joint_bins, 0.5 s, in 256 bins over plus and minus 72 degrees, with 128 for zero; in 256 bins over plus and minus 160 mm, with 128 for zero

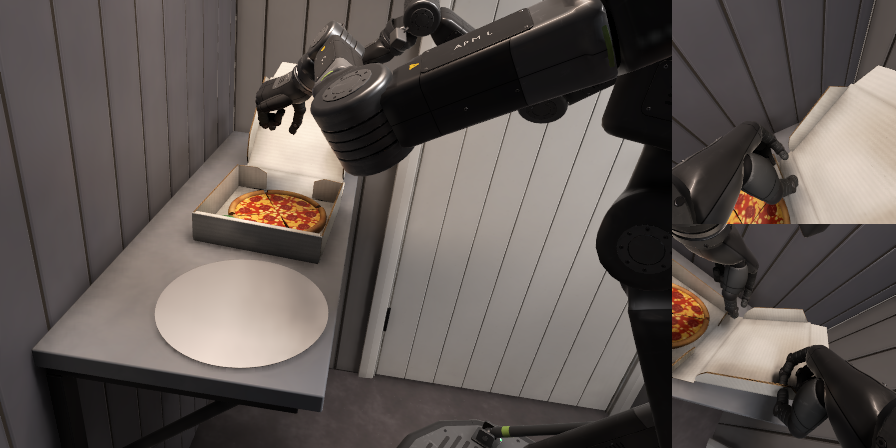R joints 45 14 -39 90 20 -84 16, 566 -91 977, 5 -14 -99, 94 34 0, 0, tips 18 37 106, 22 50 108, 7 45 63, -10 43 56, -22 41 51. L joints 54 22 -62 81 21 -67 90, 618 81 941, 20 -36 -91, -88 -47 -1, 14, tips 16 -25 124, 16 -66 125, 6 -44 74, -10 -41 66, -21 -39 59. Torso joints 385. Base. Camera -22 789 1248, 50 -73 -47, -78 -61 12

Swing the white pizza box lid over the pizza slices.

128 128 128 128 128 128 128 0 128 128 128 129 127 127 128 128 128 128 128 128 128 128 128 135 120 132 113 132 135 123 32 127 127 128 127 128 128 127 128 128 128 128 129 128 129 127 128 128 128 128
